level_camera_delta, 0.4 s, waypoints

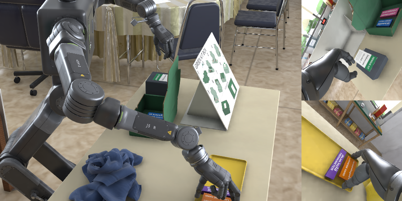R 195 837 991, -2 100 -7, 95 -1 -31, 96, tips 15 -9 124, 24 102 125, 6 103 125, -10 40 66, -22 39 60. L 55 695 1823, 5 99 15, -72 -7 69, 26, tips 15 -27 124, 24 -67 125, 6 -67 125, -10 -40 66, -21 -40 60. Base. Camera 869, 0 46 89, 100 0 0

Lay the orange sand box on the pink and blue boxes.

R499506501501500500493t500507501i500496500m500494500r500500500l500500500 L500500500500500500501t500500500i500500500m500500499r500500500l500500500 B500500500
